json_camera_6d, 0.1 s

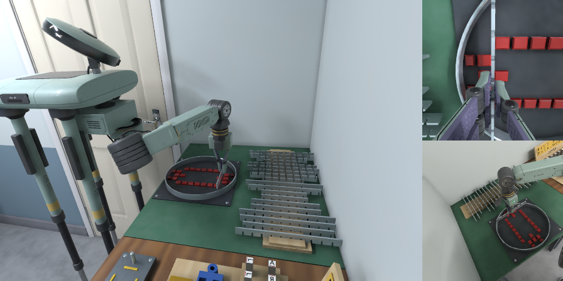R 46 109 968, 7 91 41, -97 -3 24, 4. Base. Camera 1444, -7 -91 -41
{"arm": {"position": [0.046, 0.109, 0.968], "rotation": [-0.234, 0.416, -0.879, -0.970, -0.034, 0.242], "gripper": 0.004}, "base": [0.000, 0.000, 0.000]}

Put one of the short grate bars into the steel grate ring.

{"arm": {"position": [0.046, 0.119, 0.973], "rotation": [-0.233, 0.416, -0.879, -0.970, -0.032, 0.241], "gripper": 0.000}, "base": [0.000, 0.000, 0.000]}
